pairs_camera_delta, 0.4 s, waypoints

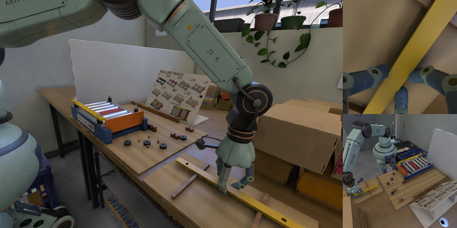R 156 198 442, -7 94 34, 66 -21 72, 23, tips 0 -23 147, 14 11 145, -15 11 145. Base. Camera 1108, 6 -94 -34

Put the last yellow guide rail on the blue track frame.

position x=+3 y=-43 z=-16 grip=-17 thumb thumb_x=+0 thumb_y=+11 thumb_z=-4 index index_x=-8 index_y=-7 index_z=-4 middle middle_x=+7 middle_y=-7 middle_z=-4 | base forward=+0 left=+0 turn_left=+0.0
